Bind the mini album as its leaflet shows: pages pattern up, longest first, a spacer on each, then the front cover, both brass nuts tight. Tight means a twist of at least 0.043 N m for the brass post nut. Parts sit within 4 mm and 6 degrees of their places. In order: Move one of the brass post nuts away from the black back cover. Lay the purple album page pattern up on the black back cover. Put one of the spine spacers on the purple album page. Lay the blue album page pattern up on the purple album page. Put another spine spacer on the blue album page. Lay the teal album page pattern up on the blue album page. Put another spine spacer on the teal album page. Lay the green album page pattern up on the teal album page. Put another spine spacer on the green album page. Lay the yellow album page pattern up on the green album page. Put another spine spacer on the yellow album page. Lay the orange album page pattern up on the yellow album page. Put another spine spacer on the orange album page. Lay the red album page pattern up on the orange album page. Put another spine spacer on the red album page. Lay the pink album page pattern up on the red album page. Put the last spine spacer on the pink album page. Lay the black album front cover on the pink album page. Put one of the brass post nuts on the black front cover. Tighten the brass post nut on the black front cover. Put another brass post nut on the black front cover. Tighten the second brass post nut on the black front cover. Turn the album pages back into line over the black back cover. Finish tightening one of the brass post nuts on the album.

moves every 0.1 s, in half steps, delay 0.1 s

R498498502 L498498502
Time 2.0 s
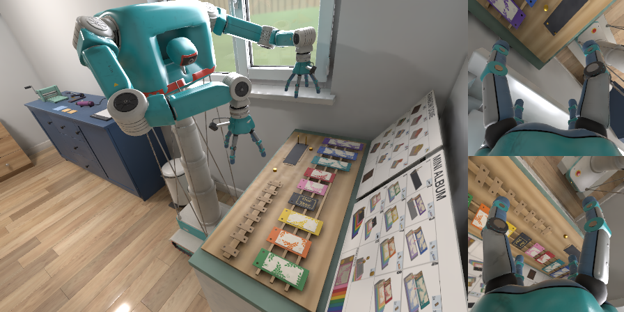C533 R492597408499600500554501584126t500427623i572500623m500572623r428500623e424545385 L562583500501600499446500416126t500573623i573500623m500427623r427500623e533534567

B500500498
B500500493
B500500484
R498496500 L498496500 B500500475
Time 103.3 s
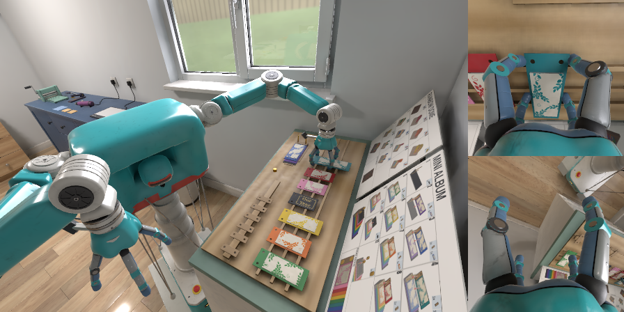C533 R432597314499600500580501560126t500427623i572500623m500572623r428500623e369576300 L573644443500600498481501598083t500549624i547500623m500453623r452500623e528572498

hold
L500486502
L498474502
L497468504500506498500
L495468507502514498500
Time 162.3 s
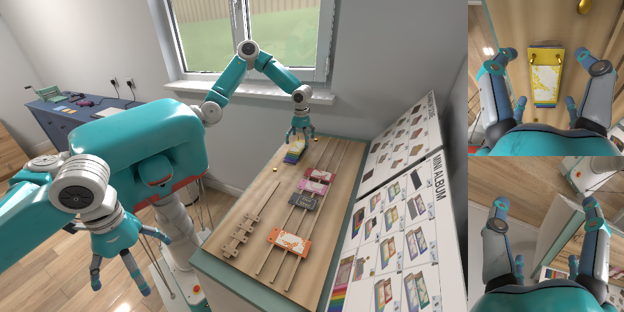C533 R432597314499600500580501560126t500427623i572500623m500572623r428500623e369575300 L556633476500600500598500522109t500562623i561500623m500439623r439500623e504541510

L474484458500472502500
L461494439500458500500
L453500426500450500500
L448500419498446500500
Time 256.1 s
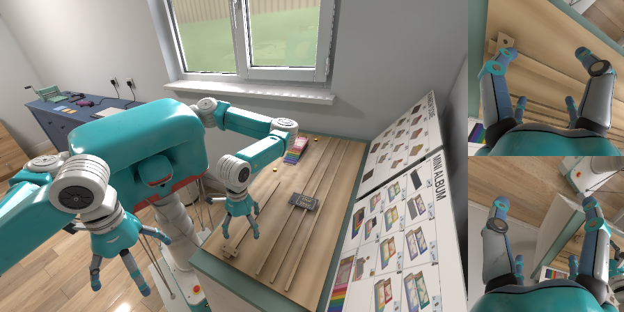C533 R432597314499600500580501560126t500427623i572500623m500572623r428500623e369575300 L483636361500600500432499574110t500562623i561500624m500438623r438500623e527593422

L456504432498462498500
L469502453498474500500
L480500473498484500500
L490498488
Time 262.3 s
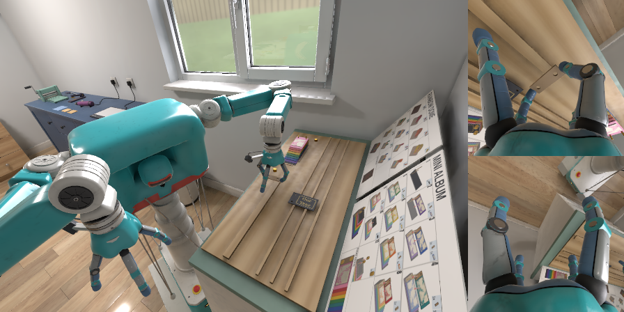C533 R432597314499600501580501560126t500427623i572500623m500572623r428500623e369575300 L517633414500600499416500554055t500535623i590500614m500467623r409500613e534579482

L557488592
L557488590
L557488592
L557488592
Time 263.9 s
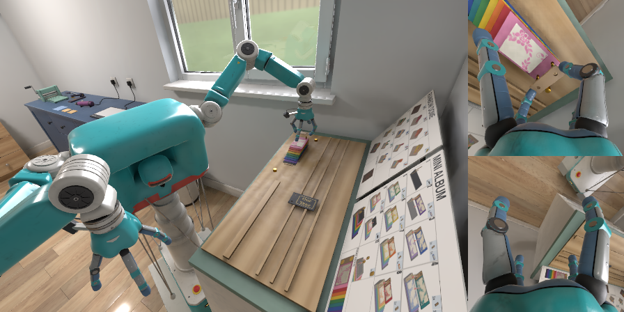C533 R432597314499600500580501560126t500427623i572500623m500572623r428500623e369575300 L562630485499600500416500555055t500535623i590500614m500467623r409500613e504542511

hold
hold
hold
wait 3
L495500493500502500500
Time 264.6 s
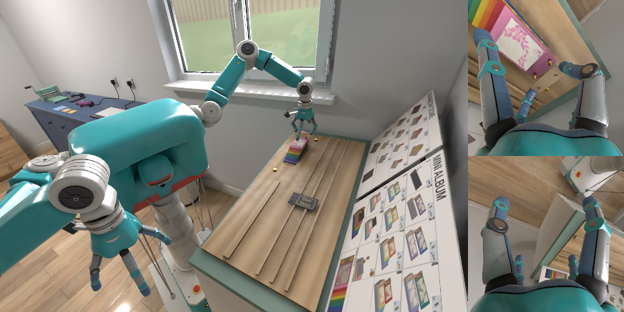C533 R432597314499600500580501560126t500427623i572500623m500572623r428500623e369575300 L563630486500600500416500554055t500535623i590500614m500467623r409500613e504542511

L490504486
L490508488500502500500
L495512495
L498516500
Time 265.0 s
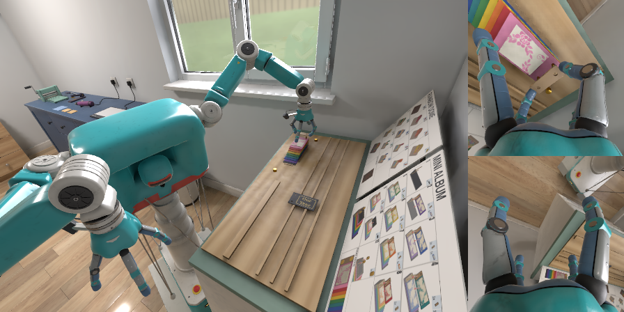C533 R432597314499600500580501560126t500427623i572500623m500572623r428500623e369575300 L561631483500600500416500555055t500535623i590500614m500467623r409500613e504542510

L498516500
L498516500
L498516500
L500510502
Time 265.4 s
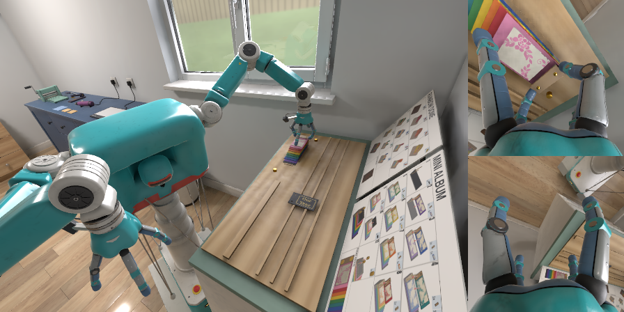C533 R432597314499600500580501560126t500427623i572500623m500572623r428500623e369575300 L561635483500600500416500555055t500535623i590500614m500467623r409500613e505543510

L500502502
hold
hold
Lt500498500i502500498m500503500r498500499
Lt500499500i501500499m500501500r499500500
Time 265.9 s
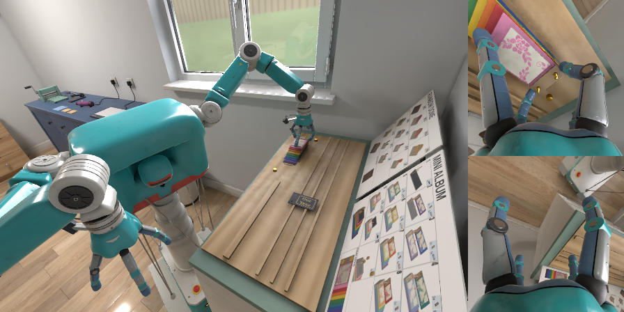C533 R432597314499600500580501560126t500427623i572500623m500572623r428500623e369575300 L561636483500600500416500555055t500535623i590500614m500467623r409500613e506544510

Lt500501500i501500500m500499500
Lt500502500m500498500
Lt500504500m500496500
Lt500504500m500496500
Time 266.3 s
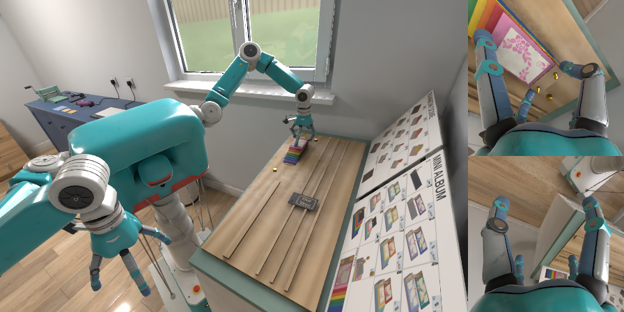C533 R432597314499600500580501560126t500427623i572500623m500572623r428500623e369575300 L561636483500600500416500555058t500537623i590500614m500465623r410500614e506544510

Li503500498m500495500r497500498
Li504500497r495500496
Li504500496
Li503500497r496500497
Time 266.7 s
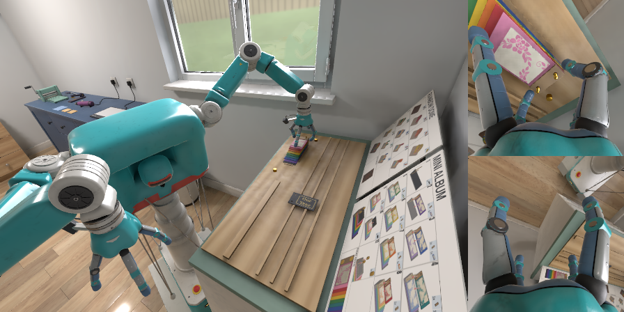C533 R432597314499600500580501560126t500427623i572500623m500572623r428500623e369575300 L561636483500600500416500555066t500540623i593500611m500460623r407500612e506544510

hold
Li502500498r498500498
Li502500498
L500496500t500505500i502500498m500496500
L500486500t500513500i502500498m500487500r497500497
L498474498t500520500i502500498m500480500
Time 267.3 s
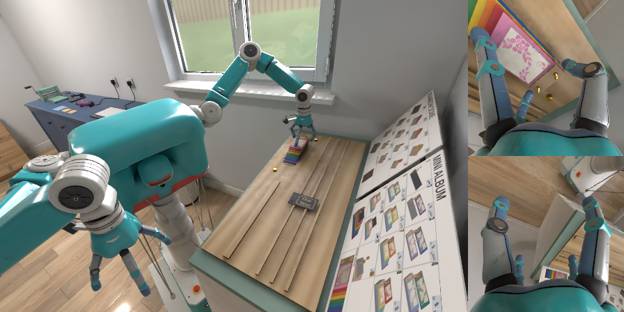C533 R432597314499600500580501560126t500427623i572500623m500572623r428500623e369575300 L561636483500600500416500555069t500541623i591500613m500459623r406500610e506544510

L496464489500504500500t500516500m500483500
L492462472500508502500
L486474443500514502500i504500497
L480490418500518500500
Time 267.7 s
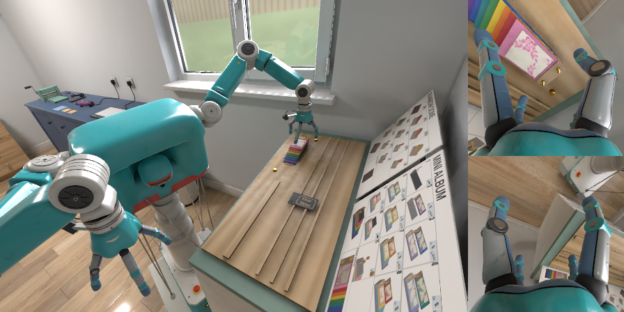C533 R432597314499600500580501560126t500427623i572500623m500572623r428500623e369575300 L560630480500600500418500557107t500560623i590500614m500440623r406500610e504542510

L476500403500522500500
L474502395500526500500i503500497
L474504393500526500500i503500497
L474506393500526500500i503500497
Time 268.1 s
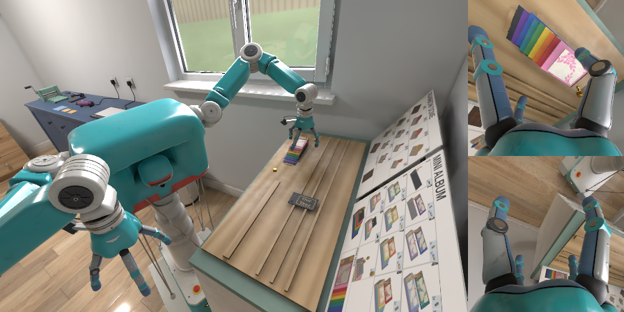C533 R432597314499600500580501560126t500427623i572500623m500572623r428500623e369575300 L555629460500600500428500570109t500561623i593500611m500439623r406500610e510546508

L474508393500526500500i502500498
L474510393500524500500
L474512393500524500500
L474512395498526502500i502500498
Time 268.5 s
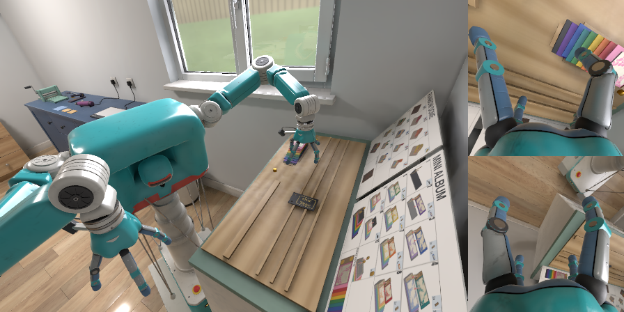C533 R432597314499600500580501560126t500427623i572500623m500572623r428500623e369575300 L550631437500600501443499582109t500561623i592500612m500439623r406500610e522560501

L474510395498526502500i502500498e550570425
L474510395500526500500e544564412
L474512393500526498500e537556406
Re496500499 L473512397500524500500e526552407
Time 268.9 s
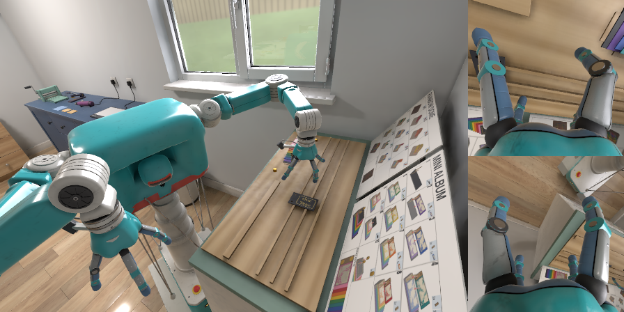C533 R432597314499600500580501560126t500427623i572500623m500572623r428500623e369575300 L544634414500600501460499592109t500561623i590500614m500439623r405500610e533576485

L476508405500522500500i504500497
L478504420498520500500
L484506447498514500500
L491504466500508500500i503500497
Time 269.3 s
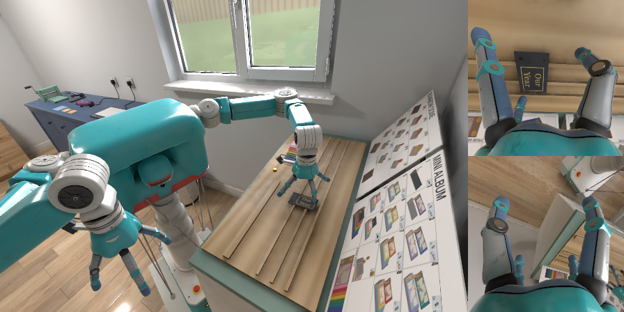C533 R432597314499600500580501560126t500427623i572500623m500572623r428500623e369575300 L539636394500600501476499597109t500561623i592500612m500439623r405500610e537585466

L496500485500504500500i503500497
Li503500497
hold
hold
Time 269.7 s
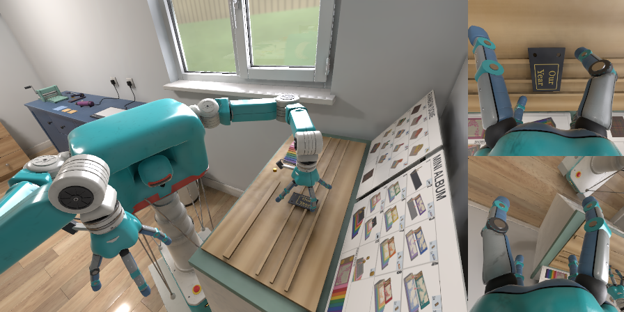C533 R432597314499600500580501560126t500427623i572500623m500572623r428500623e369575300 L538637389500600501480499598109t500561623i593500611m500439623r405500610e537587461

hold
Li502500498m500499500
Lt500502500i499500500m500498500r501500500
Lt500506500i492500505m500494500r508500506
Lt500509500i485500509m500491500r516500510
Lt500508500i484500508m500491500r518500510
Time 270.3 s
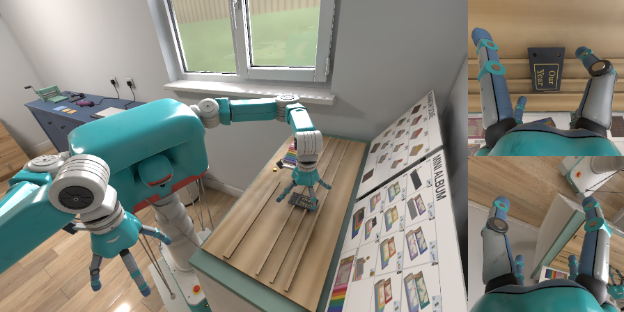C533 R432597314499600500580501560126t500427623i572500623m500572623r428500623e369575300 L538637389500600500480500598114t500564623i589500615m500436623r409500613e537587461

Lt500505500i490500504r512500505
Lr505500501
Lt500501500
hold
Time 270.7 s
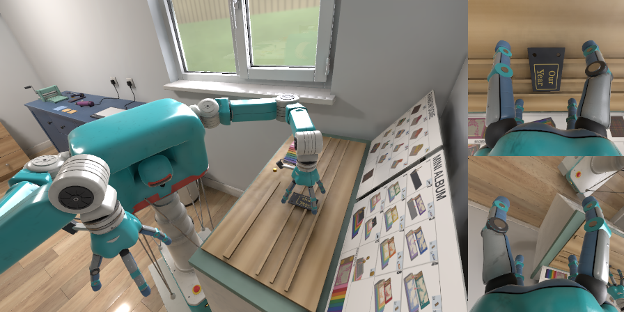C533 R432597314499600500580501560126t500427623i572500623m500572623r428500623e369575300 L538637389500600500480499598126t500572623i571500624m500427623r429500624e537587461

L498498502t500495500i497500500m500504500r503500500
L498506502t500488500i488500500m500512500r512500500
L498514502498500498500t500488500i488500500
L498518502t500490499i490500499m500510499r510500499
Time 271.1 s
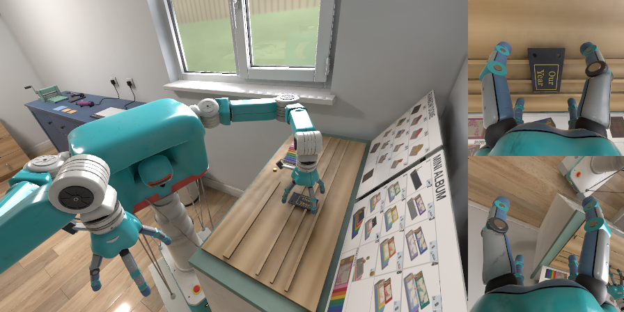C533 R432597314499600500580501560126t500427623i572500623m500572623r428500623e369575300 L538638389500600500480500598121t500567623i567500624m500433624r433500624e537587461

L497520504498500498500t500494500i497500500m500503500r503500500
L498518502498500498500i497500500m500504500r503500500
L500514502498500498500t500503501i494500501m500506501r506500501
Lt500503500i498500500m500502500r502500500
